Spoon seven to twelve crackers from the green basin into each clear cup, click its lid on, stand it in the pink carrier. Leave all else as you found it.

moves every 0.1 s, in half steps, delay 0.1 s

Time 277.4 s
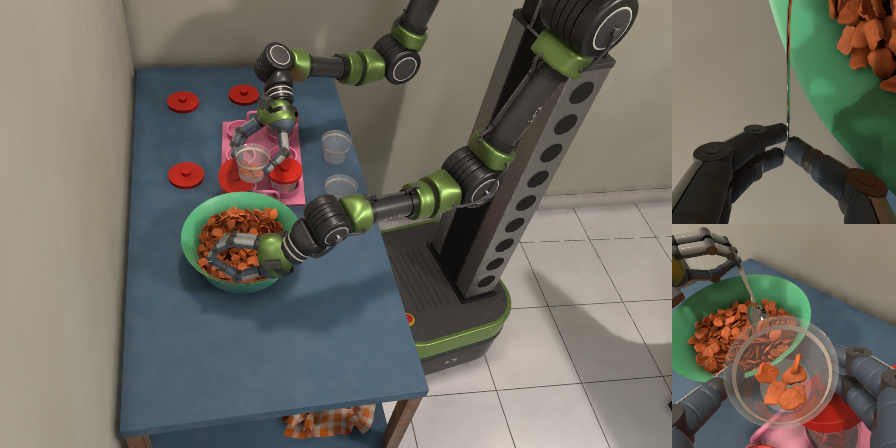C548 R480728497459556428413500550063t500458645i512540647m488537647e565710583 L469730429402519504516590459000t500509644i512495646m488494645e597707475

L575480480527488499500
L591480491519486503500
L592486503510488506500
L583488507503490505500
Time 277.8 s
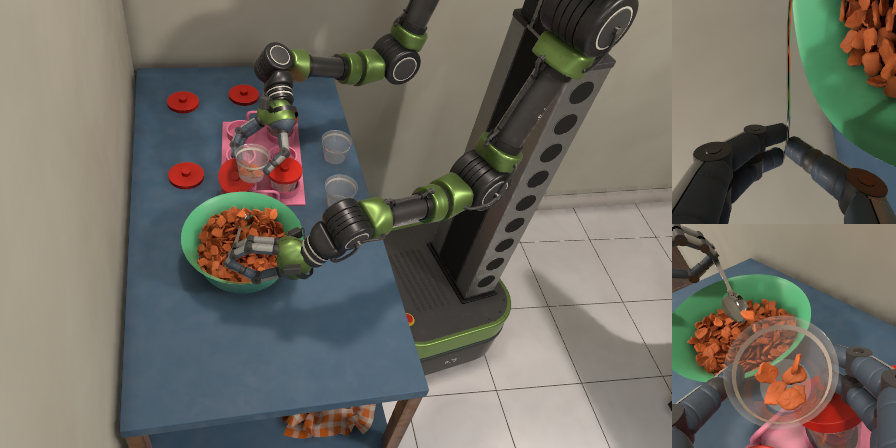C548 R480728497459556428413500550063t500458645i512540647m488537647e565710583 L481727425402519500518595476000t500509644i512495646m488494645e607710477

L554492509
L528496505501496502500
hold
hold
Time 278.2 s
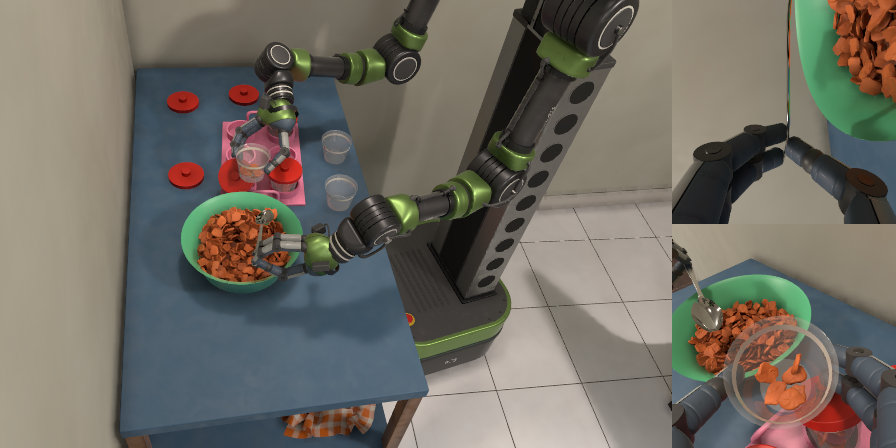C548 R480728497459556428413500550063t500458645i512540647m488537647e565710583 L490726426402517496517596478000t500509644i512495646m488494645e612712481

hold
hold
hold
hold
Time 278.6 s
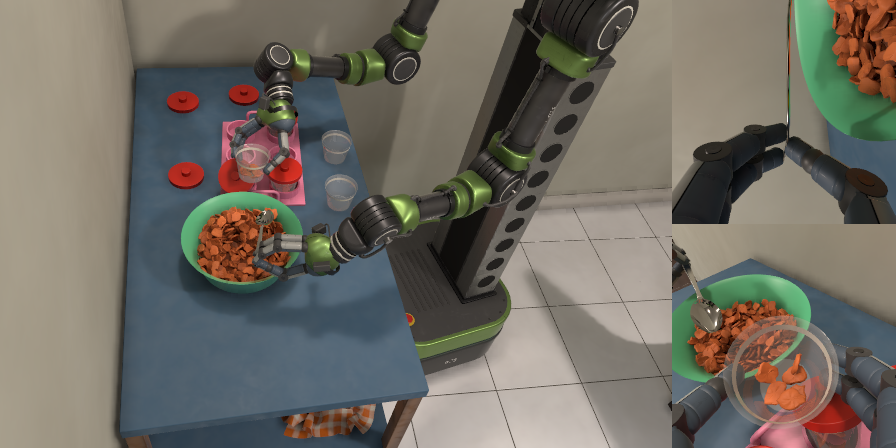C548 R480728497459556428413500550063t500458645i512540647m488537647e565710583 L490726426401517496517596478000t500509644i512495646m488494645e613712481

L519488501491488498500
L538476503483476496500
L565458512469458492500
R502498501 L584444522460444490500
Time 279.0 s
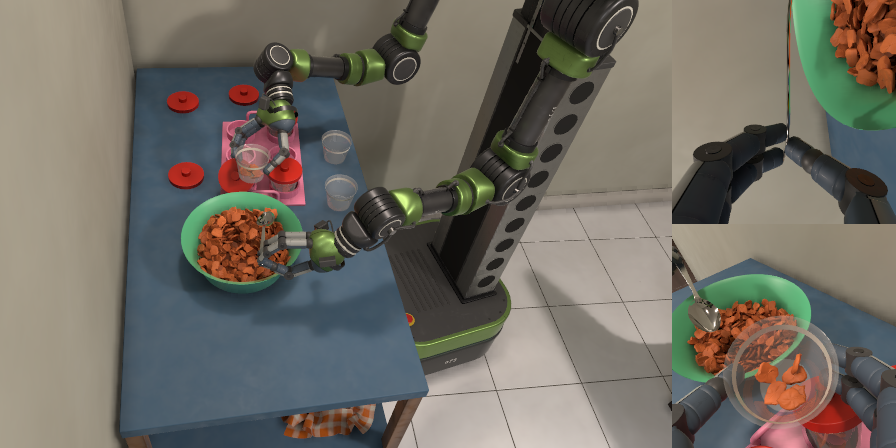C548 R480728497459556428413500550063t500458645i512540647m488537647e565710583 L494724426402518487521594474000t500509644i512495646m488494645e615712483

L593436534453434487500
L594432544449428488500
L587434556447426487500
L579442566446424489500
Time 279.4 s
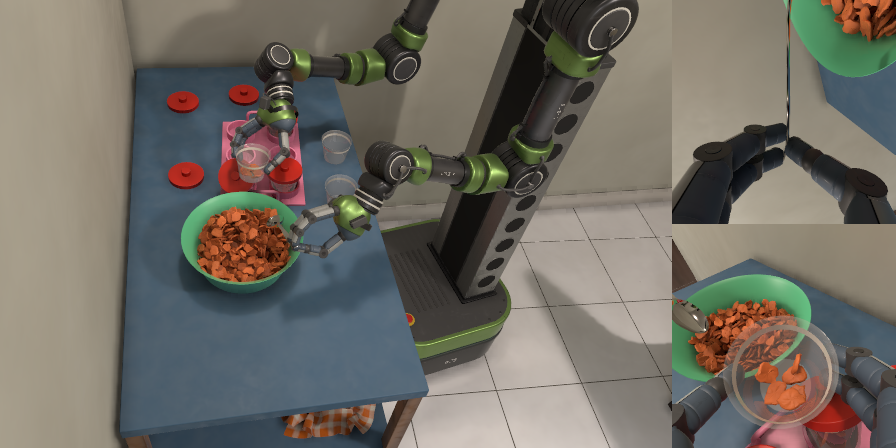C548 R480728497459556428413500550063t500458645i512540647m488537647e565710583 L509715431416517448541583462000t500509644i512495646m488494645e627713491

L569460573450426492500
L561490575459430500500i500521489
L556548558481448515500
L552600534502470531500
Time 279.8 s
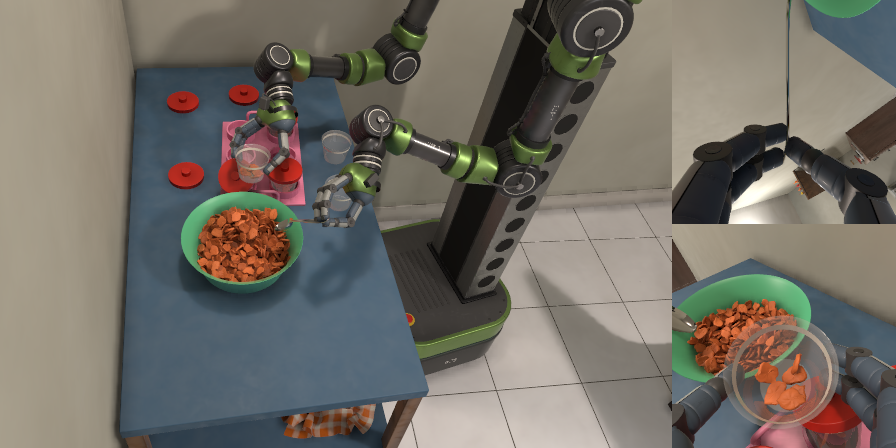C548 R480728497459556428413500550063t500458645i512540647m488537647e565710583 L521709442445502416560570462000t500509644i512495646m488494645e626713491

L535616516512488530500
L513598511510496522500
L484564519503498505500
L463542526498500494500
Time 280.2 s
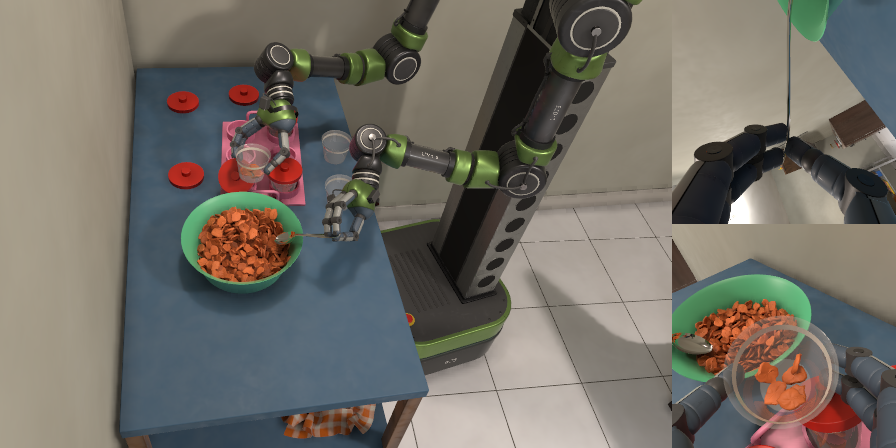C548 R480728497459556428413500550063t500458645i512540647m488537647e565710583 L526726445453497412552580470000t500509644i512496646m488494645e629713490

L452532531497500490500
L452530529
L458530528502500501500
L463530524506500509500
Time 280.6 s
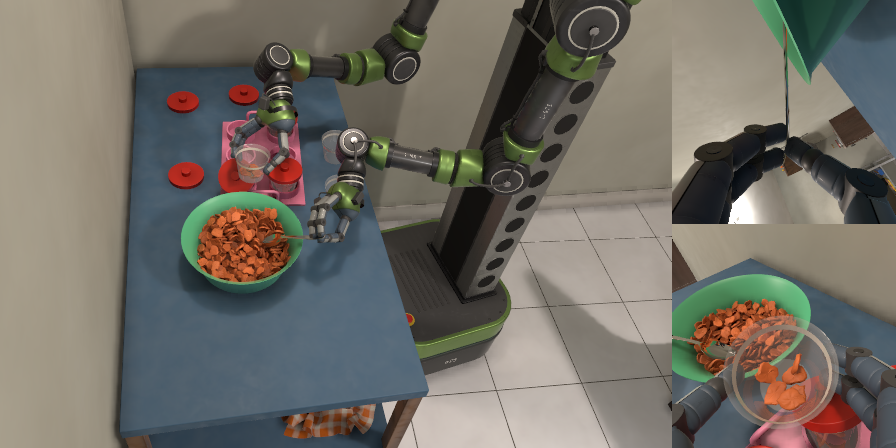C548 R480728497459556428413500550063t500458645i512540647m488537647e565710583 L518732450453498412555578469000t500509644i512495646m488495645e621713492

L470526520510502514500
L477518514511502518500
L487510507514502521500i500522487
L499504502515500525500
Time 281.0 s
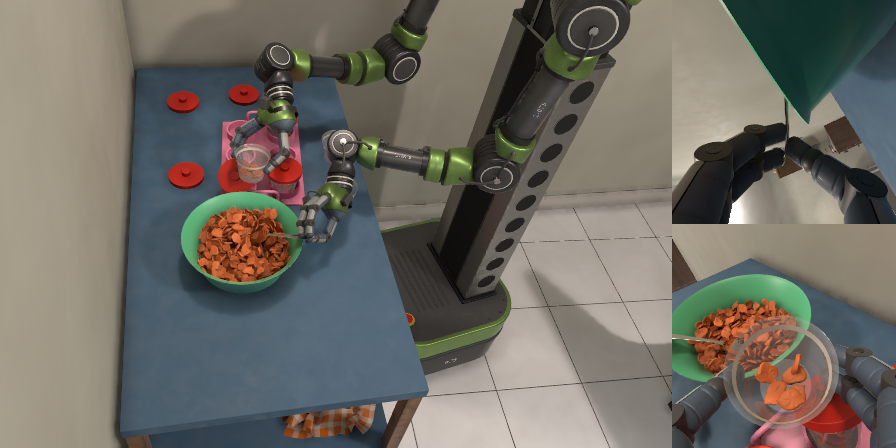C548 R480728497459556428413500550063t500458645i512540647m488537647e565710583 L513736453453498412548583473000t500509644i512495646m488495645e615713493

L509500496518500530500
L515500494519500534500
L520500491522502538500
L519500487522504538500
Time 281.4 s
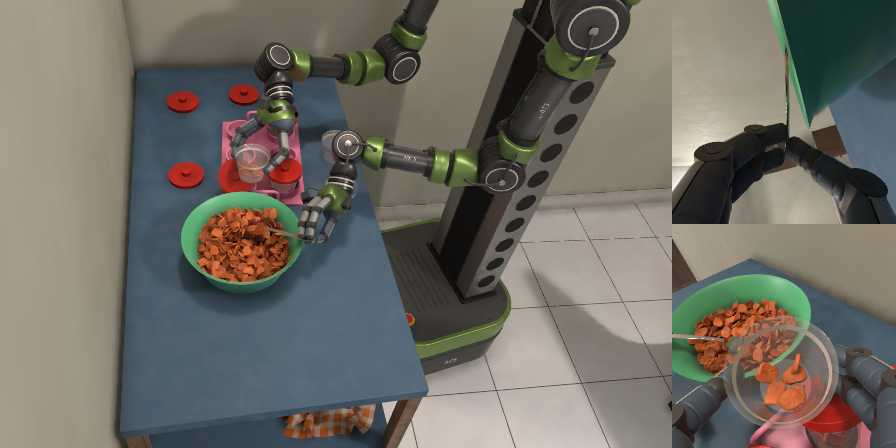C548 R480728497459556428413500550063t500458645i512540647m488537647e565710583 L514737452454499411533593482000t500509644i512495646m488495645e618713492

L511488472520514530500
L501472454514528521500
L489454435506546509500
L478444423502560499500
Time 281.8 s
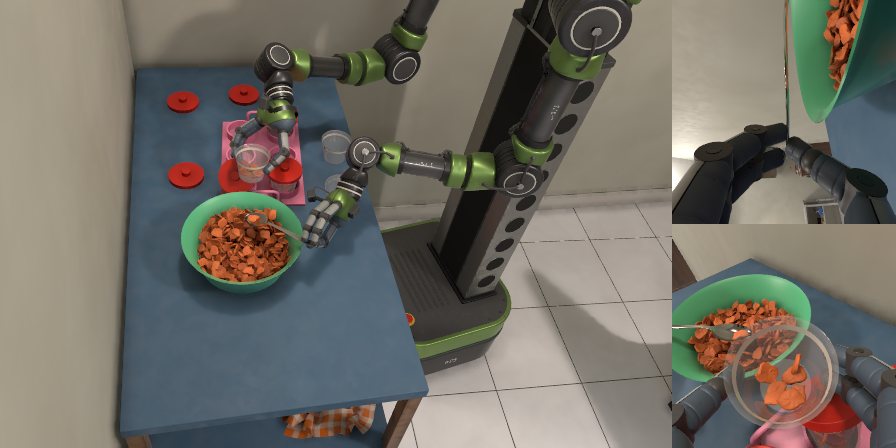C548 R480728497459556428413500550063t500458645i512540647m488537647e565710583 L514735447445500416515598490000t500509644i512495646m488495645e627713491

L463448421500568492500
L452460426499572490500
L442474435501572487500
L435482442502572485500
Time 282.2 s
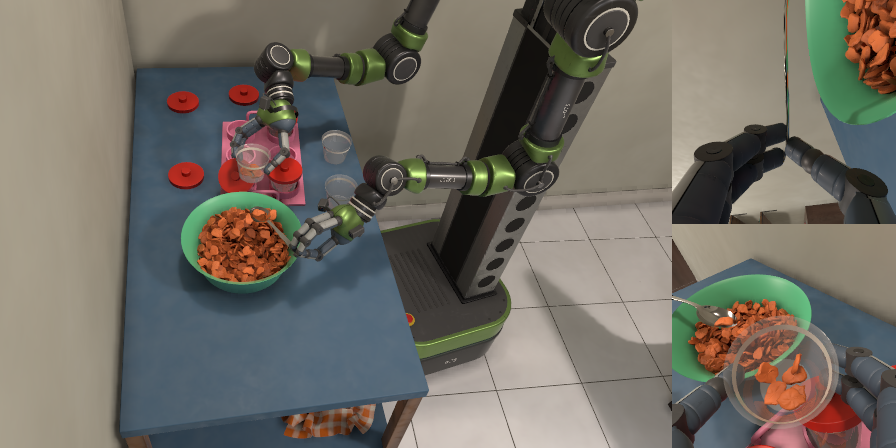C548 R480728497459556428413500550063t500458645i512540647m488537647e565710583 L507728434418504443515598485000t500509644i512495646m488495645e634713492

L430486454502570485500
L429490465502568485500
L436492477503560487500
L451494488504546491500
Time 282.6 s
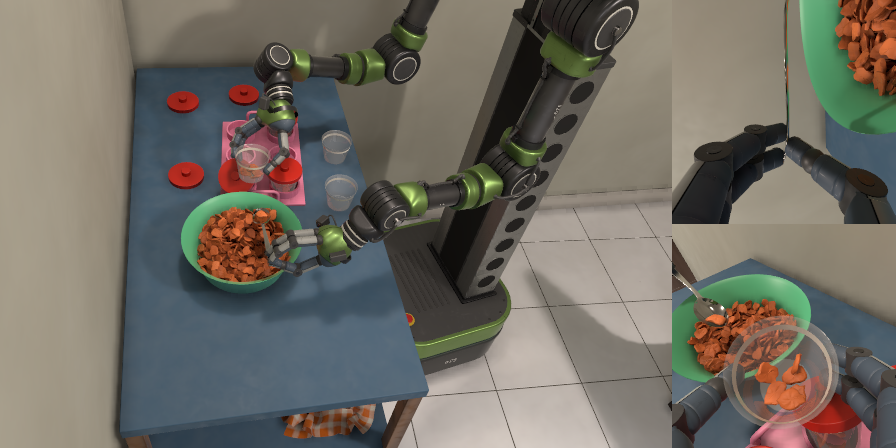C548 R480728497459556428413500550063t500458645i512540647m488537647e565710583 L495726427403513479517597481000t500509644i512495646m488495645e622713488

L472496497502528493500m500523486
L488498501501514498500
hold
hold
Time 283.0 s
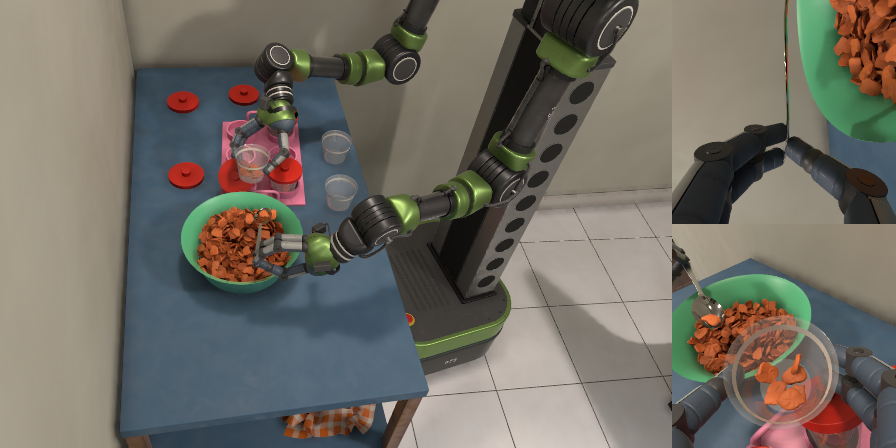C548 R480728497459556428413500550063t500458645i512540647m488537647e565710583 L490726426401516496517596479000t500509644i512495646m488495645e613712481

hold
hold
hold
hold
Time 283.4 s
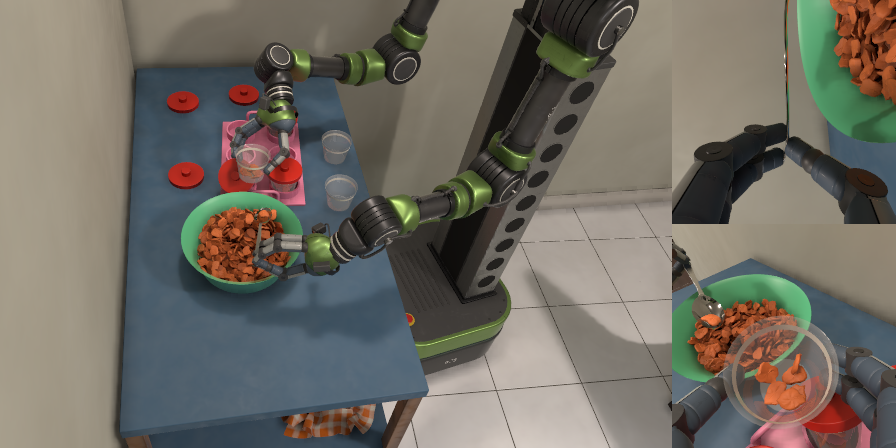C548 R480728497459556428413500550063t500458645i512540647m488537647e565710583 L490726426401516496517596479000t500509644i512495646m488495645e612712481

L493476498499500496500
R501498498 L483452492500502494500
R502500477 L471420485499502490500
R501502450 L462404483499504488500
R500502421 L460396498495504487500
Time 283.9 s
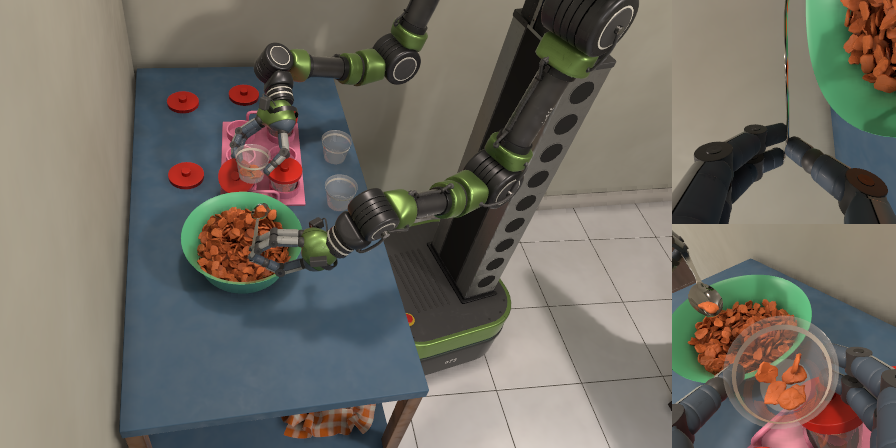C548 R480728496459556428413500550063t500458645i512540647m488537647e564710583 L488720425402519497519596479000t500509644i512495646m488495645e609711478

R501502407 L462402520489506490500
R502500411 L473424555481506492500
R504500427 L479444580474508496500
R503500456 L483458587458512498500
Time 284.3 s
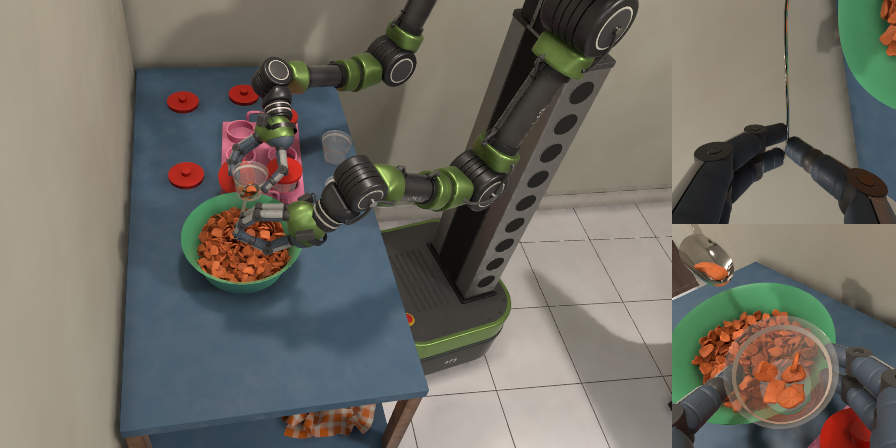C548 R480729481459556428413500549063t500458645i512540647m488537647e560707577 L481704426403525498525593473000t500509644i512495646m488495645e599707474

R503498479 L482460581442516501500
L479458578430520502500
L478454582424522501500
L480452590420522502500
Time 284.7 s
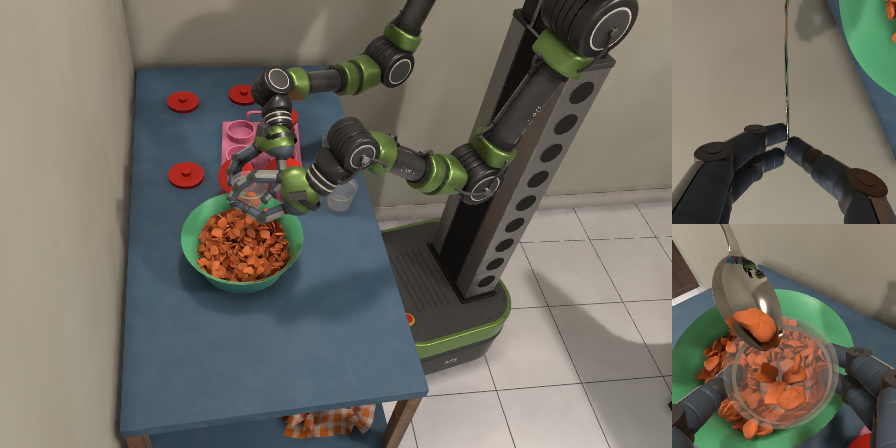C548 R480729475459556428413500550063t500458645i512540647m488537647e559706574 L477697440403526499523581445000t500509644i512495646m488495645e598708479

L482450598418522503500
L485454607418522503500
L488458613418522501500
L494470611422522502500
